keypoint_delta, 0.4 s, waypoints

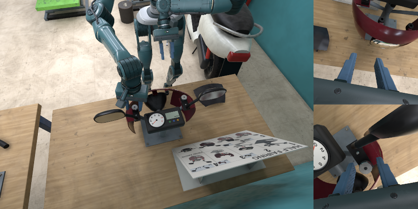R -90 559 290, -5 99 -13, -100 -4 9, 42. L 56 528 549, 12 77 -63, -98 0 -19, 36. Base. Camera 786, 1 88 48, 100 -1 0

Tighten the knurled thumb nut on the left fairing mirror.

R501502503500500500500500500 L500500500 B500500500
